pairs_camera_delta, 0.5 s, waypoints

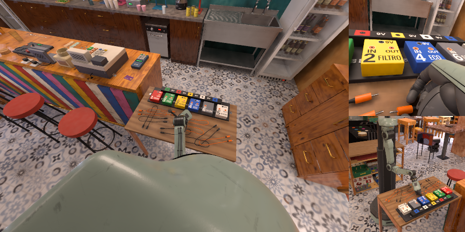R 54 11 972, -27 25 93, 76 -54 36, 11, tips 22 34 129, 24 78 130, 8 52 90, -14 48 80. Base. Head 38 57. Camera 817, 0 -55 -83

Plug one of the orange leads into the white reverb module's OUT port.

position x=+0 y=+0 z=+0 grip=-9 thumb thumb_x=+0 thumb_y=+5 thumb_z=+0 index index_x=+1 index_y=-8 index_z=+0 middle middle_x=-1 middle_y=+0 middle_z=+0 ring ring_x=+1 ring_y=+0 ring_z=+0 | base forward=+0 left=+0 turn_left=+0.0 | head pan=-0.1 tilt=+0.0
